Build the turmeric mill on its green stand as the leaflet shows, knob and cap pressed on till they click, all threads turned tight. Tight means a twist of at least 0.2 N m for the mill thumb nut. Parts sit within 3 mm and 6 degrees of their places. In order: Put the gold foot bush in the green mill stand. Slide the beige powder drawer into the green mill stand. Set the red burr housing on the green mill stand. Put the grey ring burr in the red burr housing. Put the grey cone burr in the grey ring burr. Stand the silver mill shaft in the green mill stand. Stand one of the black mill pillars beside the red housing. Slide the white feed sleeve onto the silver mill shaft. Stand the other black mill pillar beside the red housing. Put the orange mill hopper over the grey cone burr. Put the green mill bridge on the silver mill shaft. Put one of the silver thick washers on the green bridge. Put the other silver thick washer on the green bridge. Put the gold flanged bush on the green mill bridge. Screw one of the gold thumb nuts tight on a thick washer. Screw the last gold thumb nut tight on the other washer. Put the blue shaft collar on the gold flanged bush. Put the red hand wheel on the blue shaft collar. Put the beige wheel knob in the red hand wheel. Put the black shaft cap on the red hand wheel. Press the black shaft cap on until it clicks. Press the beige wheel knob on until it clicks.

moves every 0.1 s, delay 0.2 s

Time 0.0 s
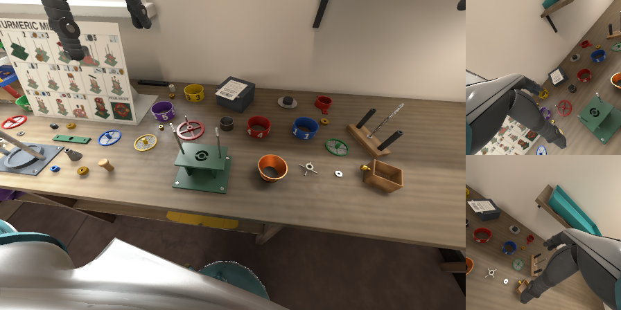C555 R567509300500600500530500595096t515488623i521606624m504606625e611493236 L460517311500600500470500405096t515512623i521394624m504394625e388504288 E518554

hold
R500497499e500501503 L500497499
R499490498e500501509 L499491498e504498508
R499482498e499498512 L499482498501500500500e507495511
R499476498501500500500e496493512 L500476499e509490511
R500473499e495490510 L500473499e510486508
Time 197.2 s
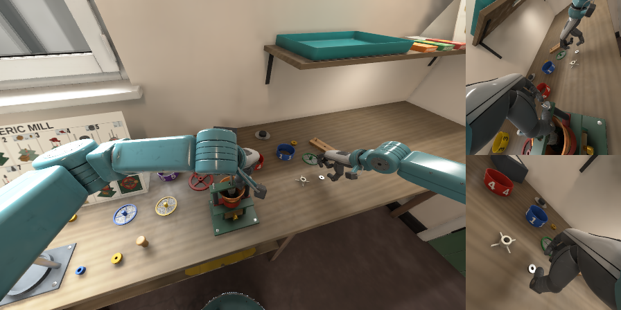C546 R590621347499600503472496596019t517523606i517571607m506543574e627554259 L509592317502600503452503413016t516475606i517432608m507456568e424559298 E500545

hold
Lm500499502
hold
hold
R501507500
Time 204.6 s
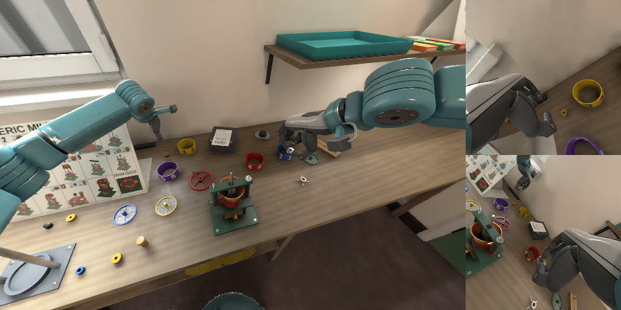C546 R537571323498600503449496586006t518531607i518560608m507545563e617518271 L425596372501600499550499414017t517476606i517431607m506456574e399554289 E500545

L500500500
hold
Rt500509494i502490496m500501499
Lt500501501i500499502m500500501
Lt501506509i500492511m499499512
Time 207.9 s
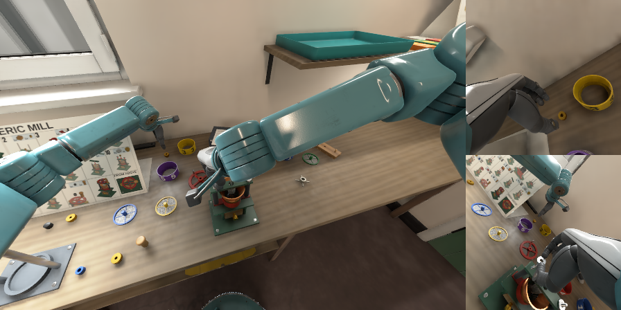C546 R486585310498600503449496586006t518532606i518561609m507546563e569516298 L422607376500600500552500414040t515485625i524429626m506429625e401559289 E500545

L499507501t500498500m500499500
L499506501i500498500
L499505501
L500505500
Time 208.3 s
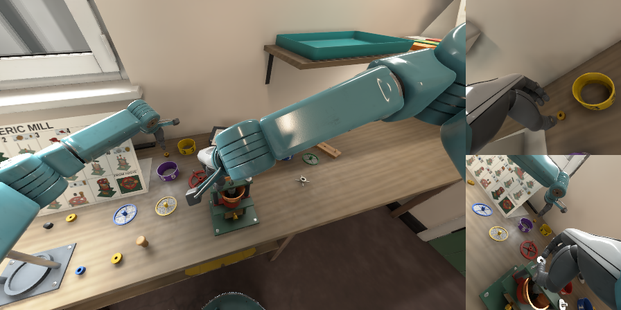C546 R486585310498600502449497586006t518532606i518561609m507546563e569516298 L422610377500600500552500414034t515479625i524430625m506430625e402560289 E500545

Rt501507497 L500505500
L500505500
L499504500
L500504500
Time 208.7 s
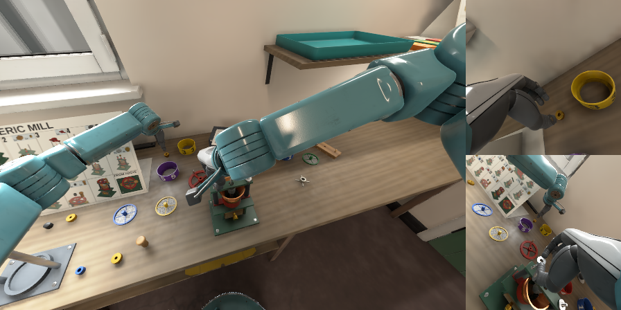C546 R486585310498600502449497586006t518532606i518561609m507546563e569516298 L421612377500600500551500414033t515477625i524429625m506429625e402561289 E500545

L500503500
L500503500
hold
hold
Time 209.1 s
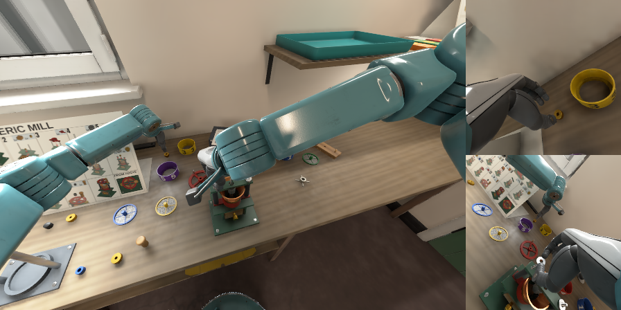C546 R486585310498600502449497586007t518531607i519560609m507546563e569516298 L421614377500600500552500414033t515477625i524429625m506429625e403562289 E500545

hold
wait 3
L501508500e501500500
L501516499
L501520499
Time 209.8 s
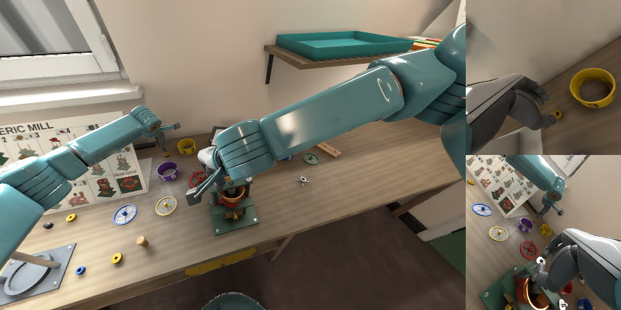C546 R486585310498600502449497586007t518531607i519560609m507546563e569516298 L421614377500600500552500414033t515477625i524429625m506429625e403562289 E500545

L500520499
L500517500501500501500
L500513500
L501506500
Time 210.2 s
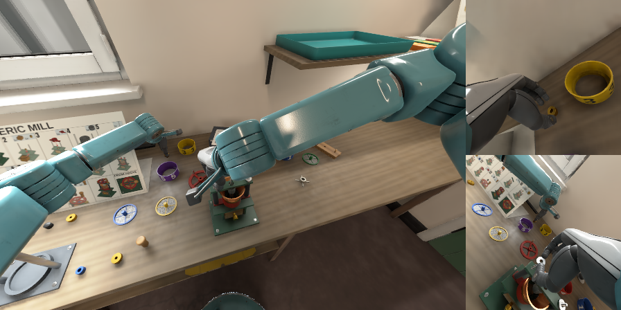C546 R486585310498600502449497586007t518531607i519560609m507546563e569516298 L422623377500600500552500414033t515477625i524429625m506429625e404566289 E500545

hold
L500500500
Lt500496500i500502500m500503500
Lt500494500i500504500m500505500
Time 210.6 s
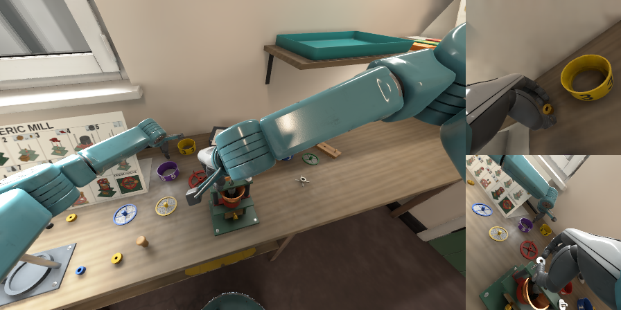C546 R486585310498600502449497586007t518531607i519560609m507546563e569516298 L422625377499600501551501414033t515477625i524429625m506429625e405566289 E500545

Li500504500
Lt500495500i500504500m500505500
Lt500495500i500504500m500505500
Lt500495500i500504500m500505500
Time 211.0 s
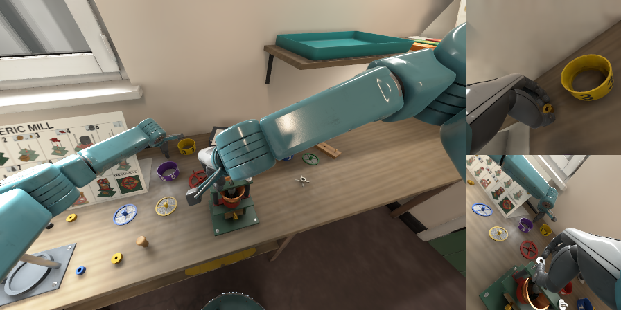C546 R486585310498600502449497586007t518531607i519560609m507546563e569516298 L422625377499600501551501414024t515472625i524433625m506434625e405566289 E500545

Lt500495500i500505500m500505500
Lt499500500i500505500m501500500
Li500503500
Lt500494498i499501499m500502499
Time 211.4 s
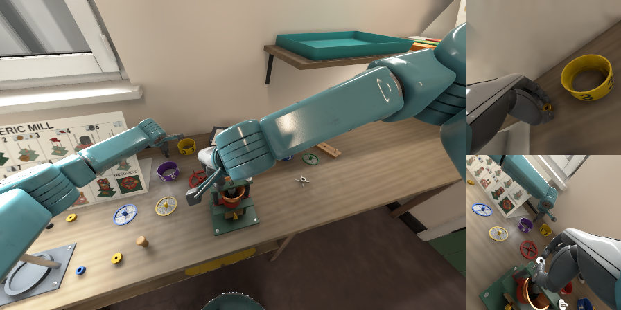C546 R486585310498600502449497586007t518531607i519560609m507546563e569516298 L422625377499600501551501414016t516468625i524437625m506438626e405566289 E500545

Lt501489497i499501499m499505498
Lt502490497
Lt501492498
Lt501494498i500503499
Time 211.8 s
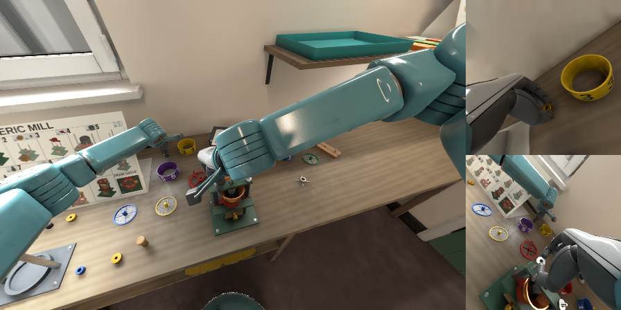C546 R486585310498600502449497586007t518531607i519560609m507546563e569516298 L422625377499600500551501414015t515467624i524437625m506438625e405566289 E500545

hold
hold
R500501500
R501503500
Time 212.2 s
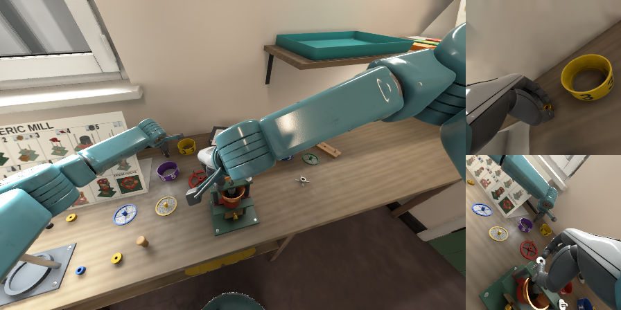C546 R486585310498600502449497586007t518531607i519560609m507546563e569516298 L422625377499600500551501414014t516467624i524438625m506438625e405566289 E500545

R501505500501500500500
R501505500
R500505499
R500505499e498500500
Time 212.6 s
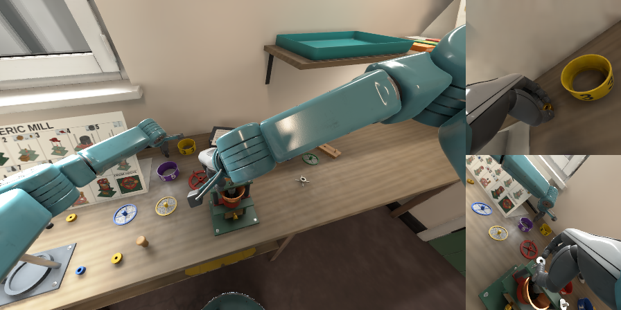C546 R486586310498600503449496586007t518531607i519560609m507546563e569516299 L422625377499600500551501414014t516467624i524438625m506438625e405566289 E500545

R500506500 Lt499494499
R500505500
R500505500
R500500500t500508495
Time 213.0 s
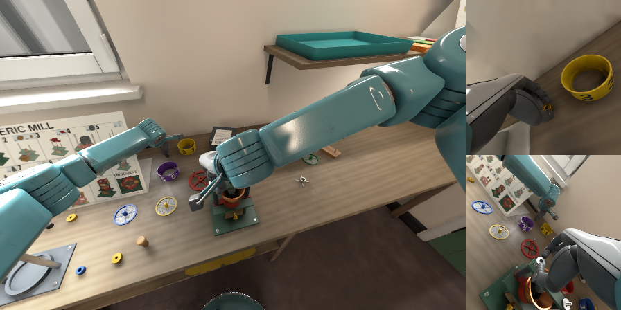C546 R486589310498600503449496586007t518531607i519560608m507546563e569517299 L422625377499600501551501414014t516467624i524438625m506438625e405566289 E500545

hold
hold
hold
hold
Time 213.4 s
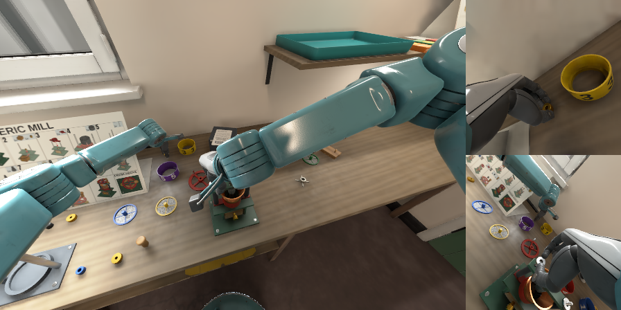C546 R486589310498600503449496586007t518531607i519560608m507546563e569517299 L422625377499600500551501414014t516467625i524438625m506438625e405566289 E500545

hold
R499495500
R499491500
R500490500
R500492500 Lt499493498
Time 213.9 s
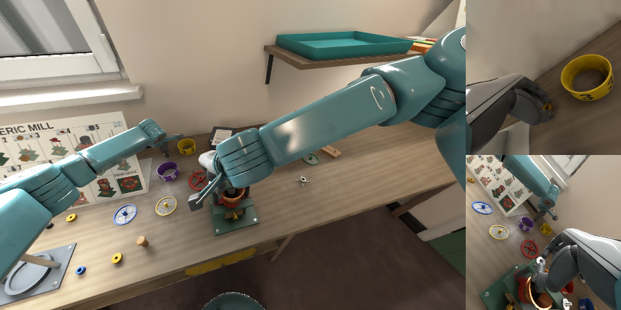C546 R486587310498600503449496586007t518531607i519560608m507546563e569517299 L422625377499600500551501414014t516467625i524438625m506438625e405566289 E500545

R500495500 Lt499492498
hold
Lt500492498
hold
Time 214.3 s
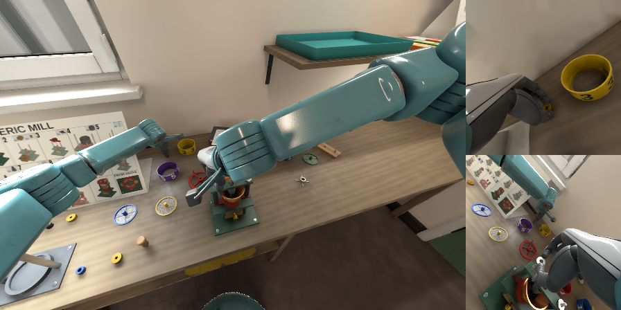C546 R486585310498600503449496586007t518531607i519560608m507546563e569515298 L422625377499600501551501414014t515467625i524438625m506438625e405566289 E500545

Li499503499
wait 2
R500501500 Lt500491497m500505498
R501503500
R501504500
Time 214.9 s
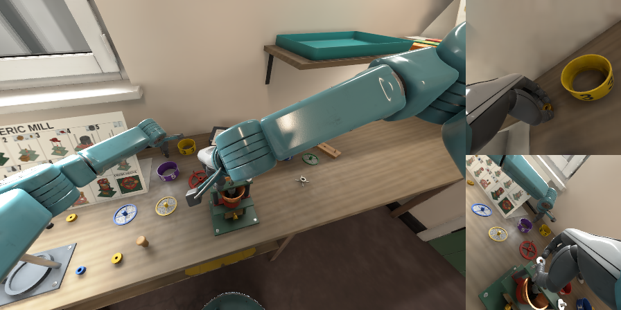C546 R486585310498600503449496586007t518531607i519560608m507546563e569515298 L422625377499600501551501414014t515467625i524438625m506438625e405566289 E500545

R501505500
R500505500
R500505500
R500504500
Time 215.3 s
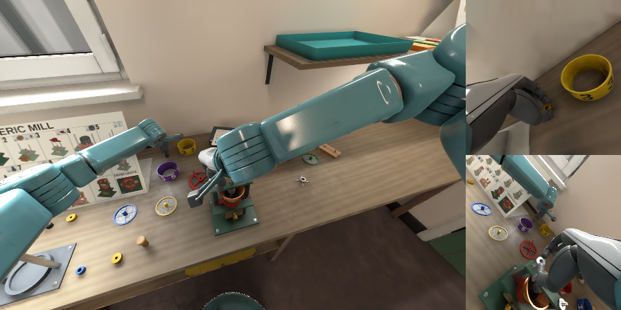C546 R486586310498600503449496586007t518531607i519560608m507546563e569516299 L422625377499600501551501414013t515466624i524438625m506438625e405566289 E500545

R501503499
hold
R499501500
hold
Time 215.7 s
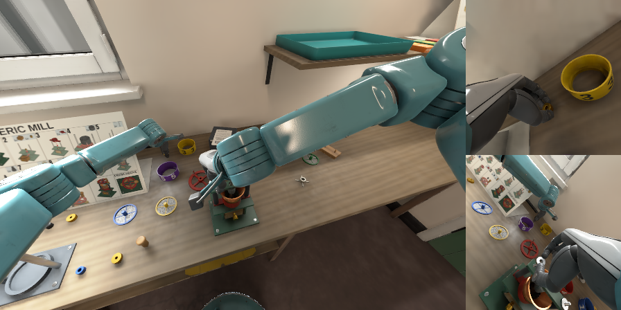C546 R486588310498600503449496586007t518531607i519560608m507546563e569517299 L422625377499600501551501414013t515466624i524438625m506438625e405566289 E500545

R499500501
R500500502
hold
R501501501
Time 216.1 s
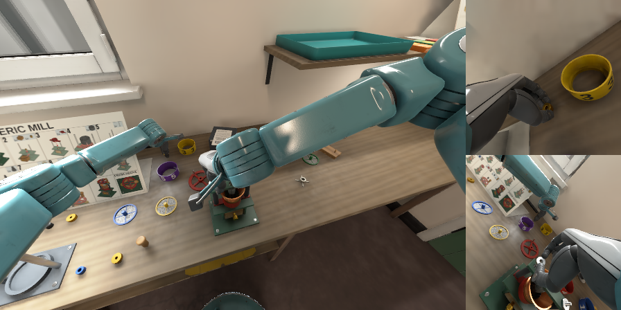C546 R486588310498600503449496586007t518531607i519560608m507546563e569518299 L422625377499600501551501414013t515466624i524438625m506438625e405566289 E500545

R502501500
R502501499
R501501498
R500502499
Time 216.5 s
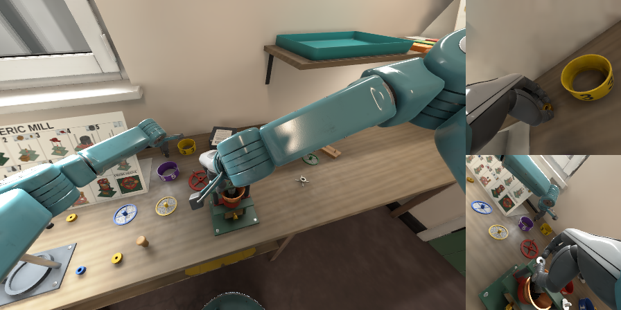C546 R486588310498600503449496586007t518531607i519560608m507546563e569518299 L422625377499600501551501414013t515466624i524438625m506438625e405566289 E500545

R499503500
R499504501
R499504500
R500504500
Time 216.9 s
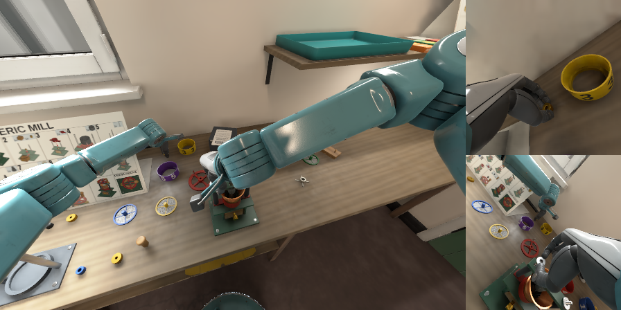C546 R486589310498600503449496586007t518531607i519560608m507546563e569518299 L422625377499600500551501414013t515466624i524438625m506438625e405566289 E500545

R499504500
R499504500
R499504500
R499504500e497499500
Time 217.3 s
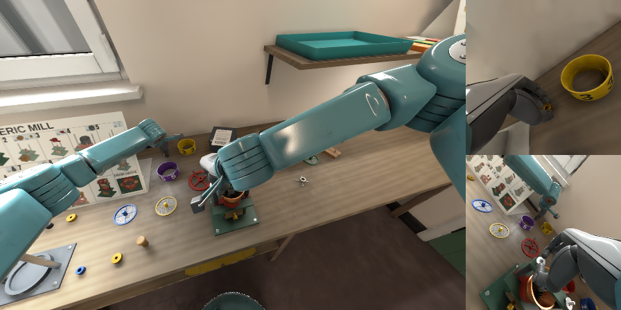C546 R486591310498600503449496586007t518531607i519560608m507546563e569519300 L422625377499600501551501414013t515466624i524438625m506438625e405566289 E500545

R499504500
R500503500t500505497i501495497
Rt501500500i500499500
Rt500499500i500501500
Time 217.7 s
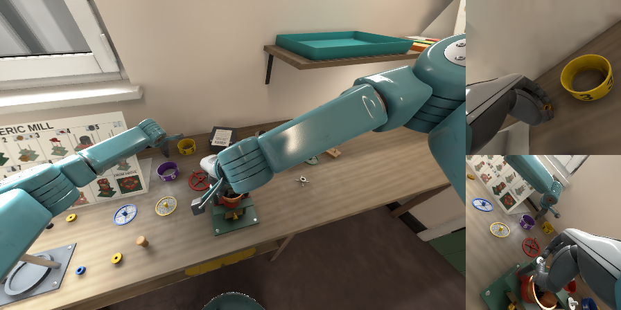C546 R486592310498600503449496586007t518531607i519560608m507546563e568520300 L422625377499600500551501414013t515466624i524438625m506438625e405566289 E500545

R499501500t500498500i500502500
Rt500497500i500503500
Rt499494500i499507500m500499503
Rt499494499i499508499m500498507
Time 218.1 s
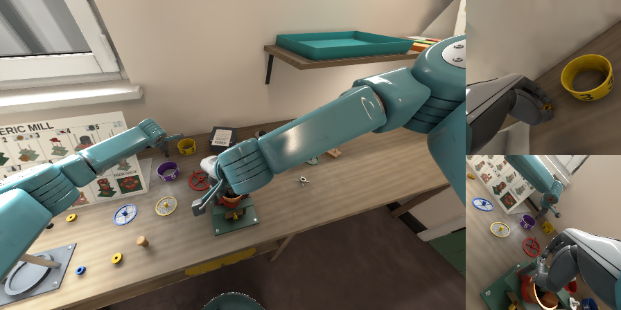C546 R486593310498600503449496586008t518530607i519561608m507546563e568520300 L422625377499600501551501414013t515466624i524438625m506438625e405566289 E500545

Rm500498507
Rt500499499m500499507
Ri499501500m500500505
Rm500500504
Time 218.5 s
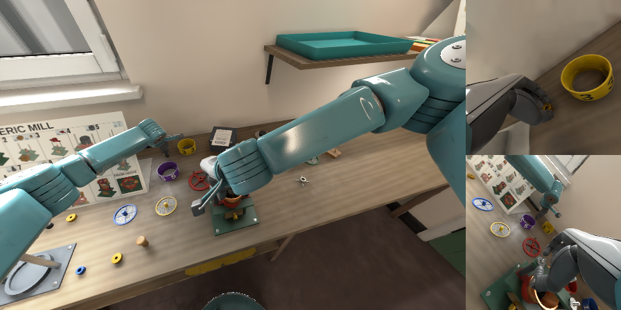C546 R486593310498600503449496586017t517524606i518568608m507543568e568520300 L422625377499600501551501414013t515466624i524438625m506438625e405566289 E500545

hold
hold
R500491500 L500490500
R500481500 L501481499
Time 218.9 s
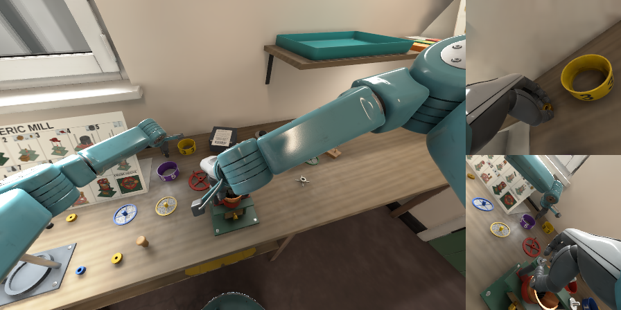C546 R486593310498600503449496586017t517524606i517569608m507543574e568520300 L422625377499600501551501414013t515466624i524438625m506438625e405566289 E500545

R500474500 L504476496500502500500
R502474500 L509478492500505500500
R508478501499501500500 L517478485500508500500
R516483501499503500500e516487492 L525477479500510500500t500492498i499504499
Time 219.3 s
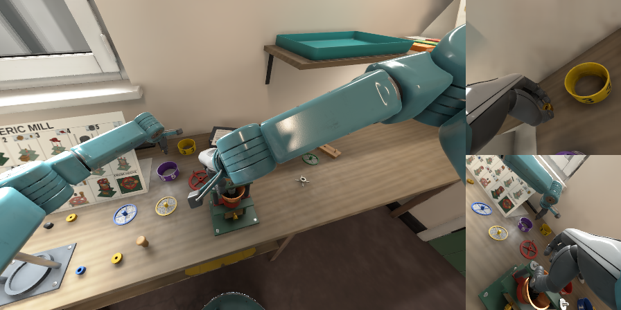C546 R486585310498600503449496586017t517524606i517569608m507543574e569516299 L423618376499600501550501413013t515466624i524438625m506438625e403564288 E500545

R526487502499504499500e524490491 L531474474500513500500
R535489504500504499500e533492488 L534473471499514500500
R544490504499505499500e542495484 L536473469499515500500
R550491505499506500500e547497479 L537474468499515500500
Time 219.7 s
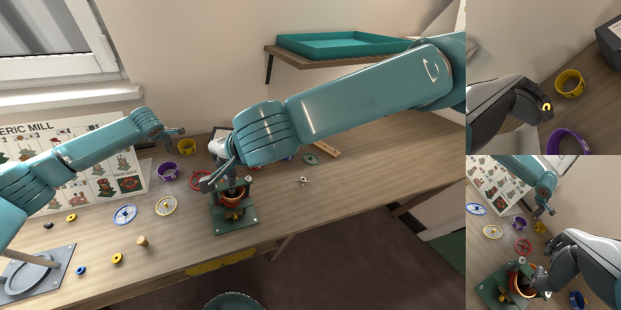C546 R494578311499600502452497588017t517524606i517569608m507543574e576511296 L434608367499600501535502406014t515467624i523438625m506438625e397562286 E500545

R552492505499507499500 L537474468500515500500
R551493505499506499500 L538474468500515500500
R548494504499506499500 L538475468499515500500e503490505
R545494504499506499500 L538475469499515500500e505489507
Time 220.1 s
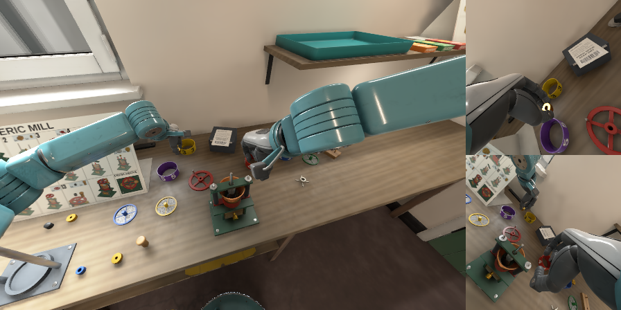C546 R515574313499600501460498592017t517524606i517569608m507543574e595510288 L449597354499600502515502401014t515467624i523438625m506438625e394559284 E500545

R538495503499505499500 L538476468499515500500e508490509
R531496503499504499500 L537476468499514500500e511491510
R523497503 L538476468499514499500e513491511
R516498502500502500500 L538476468499515499500
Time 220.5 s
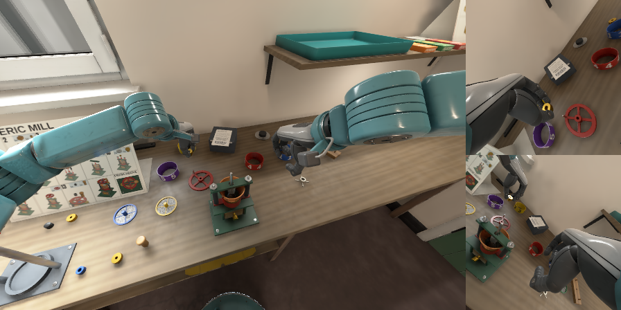C546 R533572315500600500467500594017t517524606i517569608m507543574e613514274 L466586339499600501491501400014t515467624i523438625m506438625e397554288 E500545

R509499501 L538477468500515500500t500494498i500502499
L537477469500515500500m500504499
L536479470499514500500i500502500
L533481472499512500500
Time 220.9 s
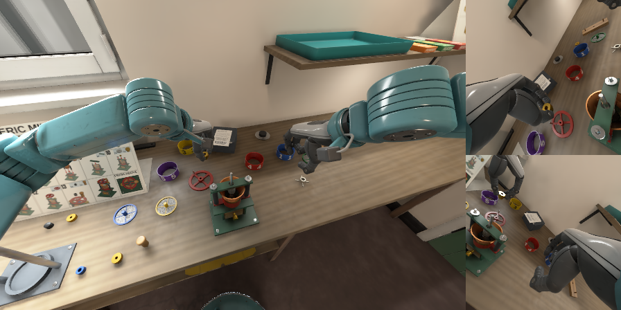C546 R538571315500600500469500595017t517524606i517569608m507543574e616515271 L480577327500600502473501404014t515467624i524438625m506438625e403551292 E500545

L529486476500510500500
L524490480500509500500
L517496485500507500500
L512500489500505500500
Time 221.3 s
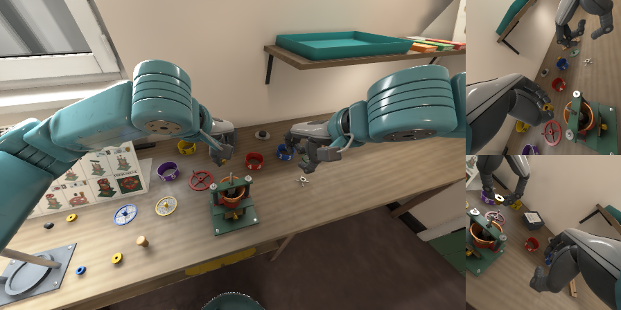C546 R538571315500600500469500595017t517524606i517569608m507543574e616515271 L493570316500600501457501410014t515467624i524438625m506438626e413547297 E500545

L506502494
L502501498499501499500
Li499503499m500505498
Lt500493499
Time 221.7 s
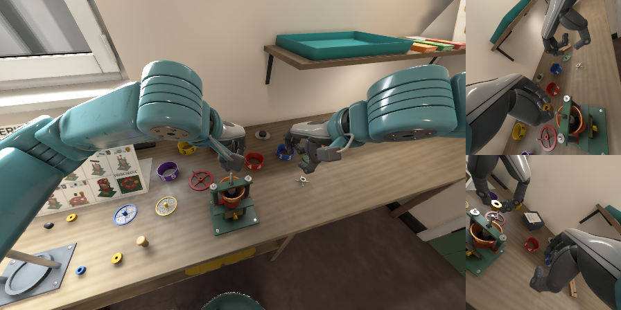C546 R538571315500600500469500595017t517524606i517569608m507543574e616515271 L498570312500600501452501413014t515467624i524438625m506438626e417547299 E500545

hold
hold
hold
hold
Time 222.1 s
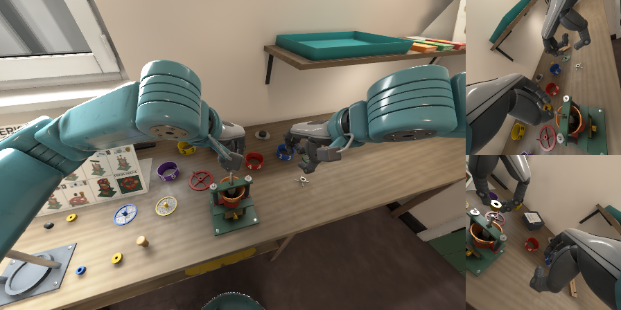C546 R538571315500600500469500595017t517524606i517569608m507543574e616515271 L498570312500600501451501413014t515467625i524438625m506438625e417547299 E500545

L500502501
L501505501501500501500
L501506500
L500505500
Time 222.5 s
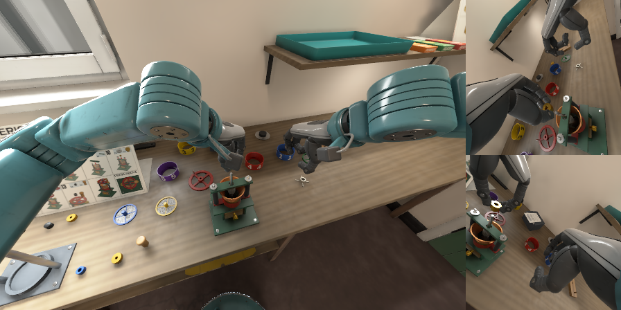C546 R538571315500600500469500595017t517524606i517569608m507543574e616515271 L498570312500600501451501413014t515467625i524438625m506438625e417547299 E500545

L500505500
L500506500
L500506500e498500499
L500505500501500500500
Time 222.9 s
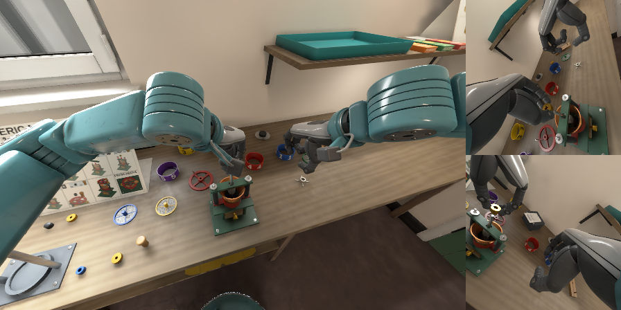C546 R538571315500600500469500595017t517524606i517569608m507543574e616515271 L498573313500600501451501413014t515467625i524438625m506438625e417548299 E500545

L500505500
L500506500
L500506500
L500505500
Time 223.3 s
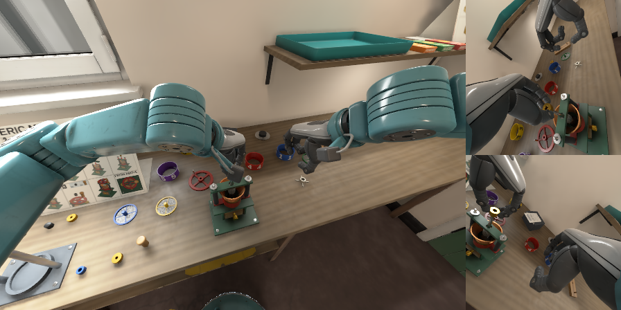C546 R538571315500600500469500595017t517524606i517569608m507543574e616515271 L498575313500600502451502413014t515467625i524438625m506438625e416549298 E500545

L500505500
L499506500
L499506500
L500506500
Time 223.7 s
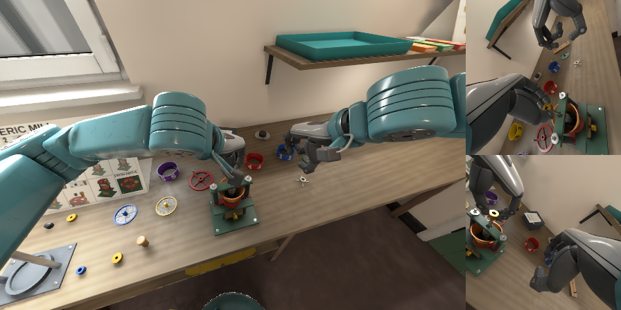C546 R538571315500600500469500595017t517524606i517569608m507543574e616515271 L498578313500600502451502413014t515467625i524438625m506438625e416551298 E500545

L500506500
L500506500
L500505501
L500505500
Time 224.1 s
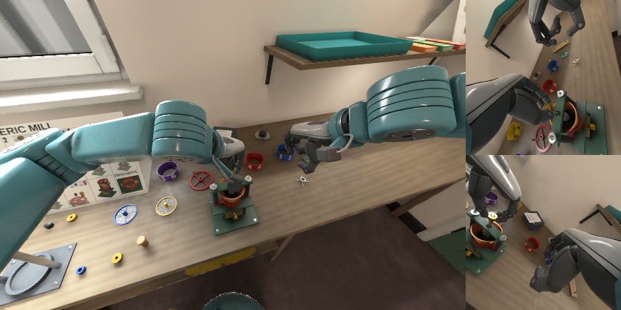C546 R538571315500600500469500595017t517524606i517569608m507543574e616515271 L498580313500600502451502413014t515467625i524438625m506438625e415552297 E500545

L500506500
L500506500
L500506500
L500505500
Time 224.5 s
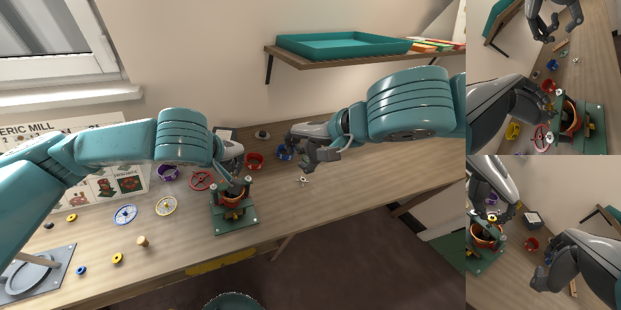C546 R538571315500600500469500595017t517524606i517569608m507543574e616515271 L498583313500600502451502413014t515467625i524438625m506438625e415553297 E500545

L500505500
L500506500
L500506500
L500505500
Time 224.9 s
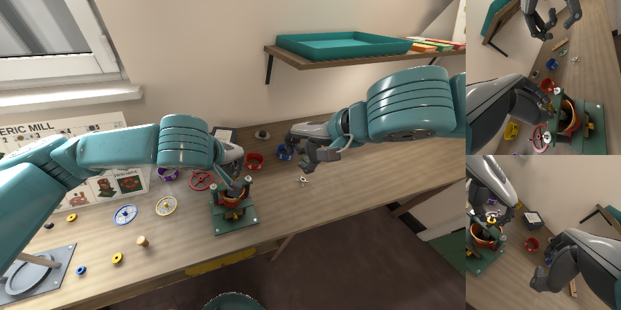C546 R538571315500600500469500595017t517524606i517569608m507543574e616515271 L498585313500600502451502413014t515467625i524438625m506438625e415555297 E500545

L500504500
L500503500
L500502500
L500501499
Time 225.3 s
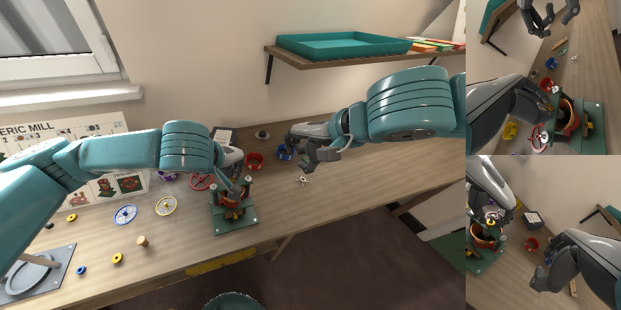C546 R538571315500600500469500595017t517524606i517569608m507543574e616515271 L498587313499600502451502413014t515467625i524438625m506438625e415556296 E500545

hold
hold
L499500501
hold
L500501501
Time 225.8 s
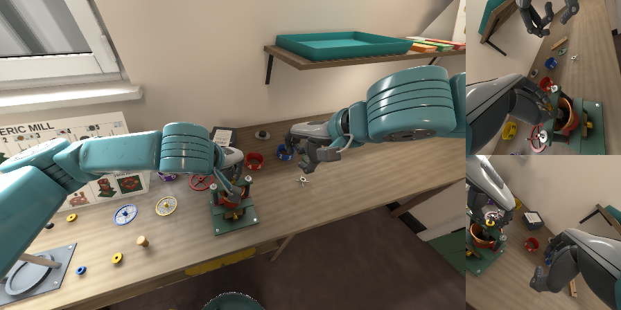C546 R538571315500600500469500595017t517524606i517569608m507543574e616515271 L498587312500600502451502413014t515467625i524438625m506438625e414557296 E500545

L501501501
hold
L501500500
L501500499
